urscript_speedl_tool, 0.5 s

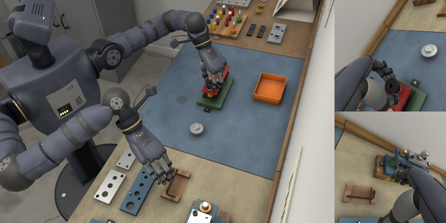R -106 762 488, 0 100 0, 68 0 -73, 96, tips 15 -12 123, 21 106 124, 4 106 125, -13 107 122, -28 104 102. L 78 802 840, 0 100 0, -56 0 83, 30, tips 14 -24 124, 24 -69 125, 6 -69 125, -10 -41 57, -22 -41 52. Camera 915, -7 74 66, 100 10 0

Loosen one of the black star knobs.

speedl(in_tool([0.000, 0.000, 0.000, 0.00, 0.00, 0.00]), a=5) # right
rq_move(0) # right
set_thumb([0.000, 0.000, 0.000]) # right
set_index([0.000, 0.000, 0.000]) # right
set_middle([0.000, 0.000, 0.000]) # right
set_ring([0.000, 0.000, 0.000]) # right
set_little([0.000, 0.000, 0.000]) # right
speedl(in_tool([-0.001, 0.001, -0.001, -0.02, 0.01, -2.01]), a=5) # left
rq_move(216) # left
set_thumb([-0.001, 0.001, 0.002]) # left
set_index([0.001, 0.000, 0.000]) # left
set_middle([0.000, -0.003, 0.002]) # left
set_ring([-0.002, -0.002, -0.002]) # left
set_little([0.000, 0.000, 0.000]) # left
